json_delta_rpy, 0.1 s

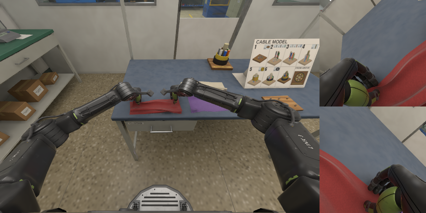R 608 -84 817, 7 1 -100, 98 19 7, 21, tips 15 28 125, 21 64 125, 4 64 125, -13 65 122, -27 67 110. L 591 126 815, 8 0 -100, -100 1 -8, 7, tips 16 -39 123, 21 -60 125, 4 -61 125, -13 -56 121, -28 -58 109. Base. Head 0 48. Camera 101 0 1320, 67 0 -74, 0 -100 0

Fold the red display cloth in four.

{"right": {"grip": 0.27}, "left": {"grip": 0.11}}
